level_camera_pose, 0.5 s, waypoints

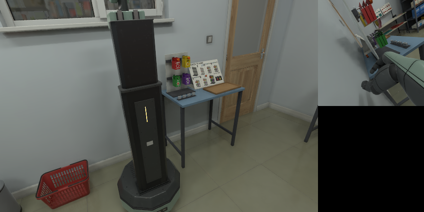R -140 500 1639, 9 43 90, 99 8 -14, 19, tips 30 33 149, 20 91 151, 8 52 94, -13 48 81. Base. Camera 622, -3 43 90, 100 8 0
R465625660509543590599508486019t500500500i500500500m500500500r500500500 B500500500

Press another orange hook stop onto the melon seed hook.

R465625660509543590599508486032t543590439i515577470m498631529r491626535
